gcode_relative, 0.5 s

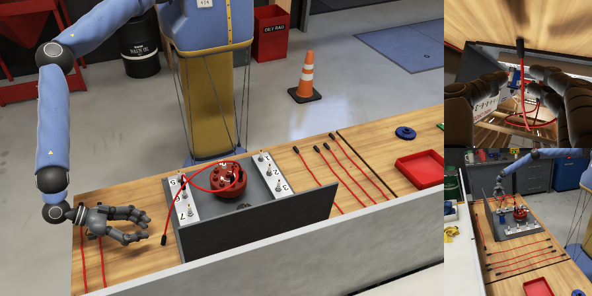R 918 -508 94, 19 85 -48, -98 14 -14, 30, tips 0 -27 177, 15 26 178, -15 26 178. Base. Camera 1604 -411 1003, -72 20 -67, 30 95 -4

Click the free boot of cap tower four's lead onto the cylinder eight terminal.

G91 G1 X3.1 Y9.4 Z-21.8 A-1.1 B0.0 C1.7 S30.1
